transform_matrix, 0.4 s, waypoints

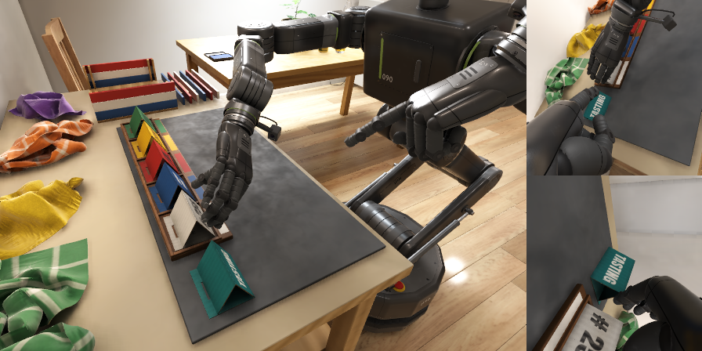R 692 109 810, 73 -3 -68, 2 100 -2, 96, tips 15 -10 124, 21 101 126, 4 103 126, -13 104 122, -28 100 105. L 464 330 948, -6 6 -100, -76 64 9, 0, tips 26 -83 87, 27 -144 97, 5 -40 64, -10 -38 58, -21 -38 54. Base. Camera 812 517 1162, -40 -71 -58, -88 48 2
right matrix: -0.680 0.021 0.733 0.692 0.003 1.000 -0.025 0.109 -0.733 -0.015 -0.680 0.810; gripper: 0.096; thumb: 0.015 -0.010 0.124; index: 0.021 0.101 0.126; middle: 0.004 0.103 0.126; ring: -0.013 0.104 0.122; little: -0.028 0.100 0.105
left matrix: -0.646 -0.761 -0.065 0.464 -0.763 0.644 0.057 0.330 -0.001 0.086 -0.996 0.948; gripper: 0.000; thumb: 0.026 -0.083 0.087; index: 0.027 -0.144 0.097; middle: 0.005 -0.040 0.064; ring: -0.010 -0.038 0.058; little: -0.021 -0.038 0.054
base: 0.000 0.000 0.000

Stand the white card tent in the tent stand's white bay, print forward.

right matrix: -0.681 0.021 0.732 0.615 0.003 1.000 -0.025 0.072 -0.733 -0.015 -0.680 0.830; thumb: 0.015 -0.011 0.123; index: 0.021 0.103 0.126; middle: 0.004 0.104 0.126; ring: -0.013 0.105 0.122; little: -0.028 0.105 0.102
left matrix: -0.648 -0.759 -0.066 0.463 -0.762 0.645 0.059 0.330 -0.002 0.088 -0.996 0.949; thumb: 0.027 -0.083 0.087; ring: -0.010 -0.037 0.059
base: 0.000 0.001 0.000
